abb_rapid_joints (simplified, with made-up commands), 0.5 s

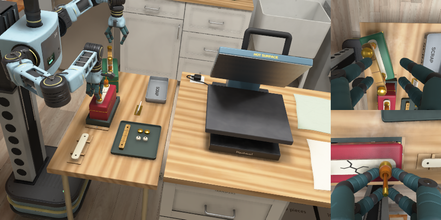R joints 98 41 -90 128 -82 91 -3, 340 -94 155, 0 0 -100, -1 -100 0, 16, tips 19 -17 131, 19 16 131, -19 8 128, -19 -8 128. L joints 111 74 -86 126 -70 106 55, 353 269 254, 0 0 -100, 100 0 0, 44, tips 19 30 131, 19 -30 131, -19 -30 131, -19 30 131. Torso joints 653. Base. Camera 736 -1334 1090, -4 79 -61, 99 12 9
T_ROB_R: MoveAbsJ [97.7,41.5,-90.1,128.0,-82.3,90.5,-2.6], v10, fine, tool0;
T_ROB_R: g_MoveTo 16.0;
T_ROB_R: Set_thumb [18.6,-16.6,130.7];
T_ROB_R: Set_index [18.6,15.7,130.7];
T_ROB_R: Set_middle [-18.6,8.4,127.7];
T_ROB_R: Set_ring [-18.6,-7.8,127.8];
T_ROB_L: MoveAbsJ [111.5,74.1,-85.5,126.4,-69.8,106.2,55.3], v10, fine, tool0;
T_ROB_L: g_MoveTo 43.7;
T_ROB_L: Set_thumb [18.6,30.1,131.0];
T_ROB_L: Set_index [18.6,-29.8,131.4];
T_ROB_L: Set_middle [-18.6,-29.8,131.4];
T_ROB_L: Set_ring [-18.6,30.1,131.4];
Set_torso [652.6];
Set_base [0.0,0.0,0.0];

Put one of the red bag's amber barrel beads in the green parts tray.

T_ROB_R: MoveAbsJ [103.0,40.8,-83.9,125.2,-73.4,96.2,-3.4], v100, fine, tool0;
T_ROB_R: g_MoveTo 1.2;
T_ROB_R: Set_thumb [18.7,-7.8,127.9];
T_ROB_R: Set_index [18.6,3.7,126.7];
T_ROB_R: Set_middle [-18.6,6.7,126.9];
T_ROB_R: Set_ring [-18.6,-6.3,127.0];
T_ROB_L: g_MoveTo 43.8;
T_ROB_L: Set_thumb [18.6,30.5,131.5];
T_ROB_L: Set_index [18.6,-29.7,131.4];
T_ROB_L: Set_middle [-18.6,-29.7,131.4];
T_ROB_L: Set_ring [-18.6,31.0,131.5];
Set_base [-0.1,0.0,0.0];
